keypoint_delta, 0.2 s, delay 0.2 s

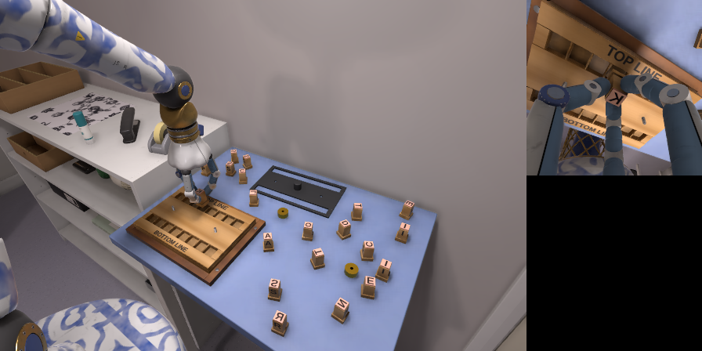R -175 438 535, 0 100 1, 83 0 -56, 15, tips 0 -13 146, 15 8 146, -15 8 146. Base. Camera 510, -3 60 80, 100 6 0

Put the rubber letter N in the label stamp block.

R500518499512500491487500508t500501500i492499497m508499497 B500500500
